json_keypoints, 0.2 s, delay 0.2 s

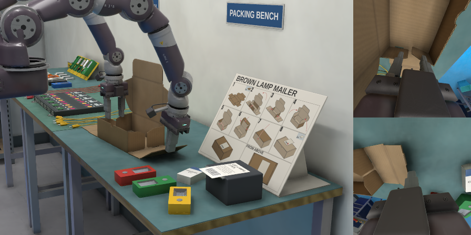R 491 -247 52, -1 25 -97, 1 -97 -25, 0. L 493 131 82, -1 0 -100, -100 -1 1, 47. Base. Camera -365 -1502 546, 56 79 -25, 82 -57 0
{"right": {"points": [492.5, -277.0, 168.4, 490.9, -237.5, 54.7, 491.1, -256.8, 49.7]}, "left": {"points": [494.1, 130.3, 202.2, 460.0, 130.3, 82.4, 526.6, 131.1, 82.0]}, "base": [0.0, 0.0, 0.000]}

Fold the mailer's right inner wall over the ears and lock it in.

{"right": {"points": [493.6, -266.1, 173.5, 491.5, -206.0, 69.2, 491.7, -224.0, 60.6]}, "left": {"points": [493.3, 131.1, 193.8, 458.8, 130.4, 74.0, 525.9, 131.3, 73.5]}}
